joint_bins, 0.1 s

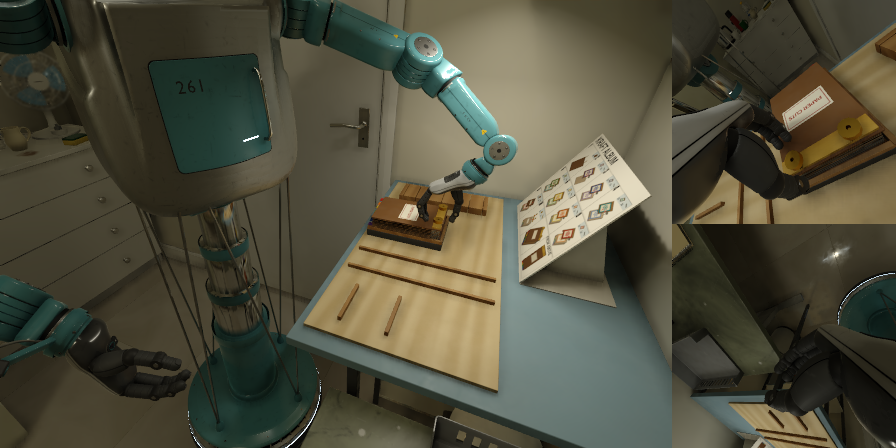R joints 49 66 -111 102 -91 -16 -31, 369 -242 116, 70 72 -2, -4 1 -100, 24, tips 15 27 124, 21 67 125, 5 66 125. L joints 66 48 -108 45 -58 85 23, 352 447 93, 0 0 -100, 82 57 0, 50, tips 16 -14 124, 24 -79 125, 6 -79 125. Torso joints 479. Base. Camera 741 -268 540, -64 57 -52, 67 74 -1

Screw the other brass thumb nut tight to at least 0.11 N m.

128 128 128 128 128 128 128 65 128 128 128 128 128 128 128 128 128 134 136 128 143 126 129 135 134 128 128 128 128 128 128 128 128 128 128 128 128 128
